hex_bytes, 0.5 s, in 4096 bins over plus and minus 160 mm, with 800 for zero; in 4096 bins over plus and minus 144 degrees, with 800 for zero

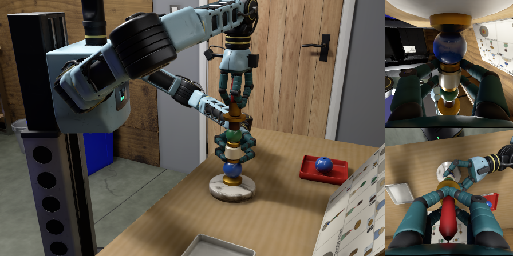R 106 239 833, 0 100 0, 55 0 83, 0, tips 20 -3 128, 19 4 129, -19 6 130, -19 -5 130. L 105 380 836, -23 0 -97, 97 0 -23, 29, tips 19 25 130, 19 -21 130, -19 -25 130, -19 27 131. Base. Camera 495, 0 35 94, 100 1 0

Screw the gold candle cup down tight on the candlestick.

80080080080080080056A80C52A890800B518B8800B4E8BD80049C8BE800800800800800800DF28008128058067E68098007DA81280682680C800800800
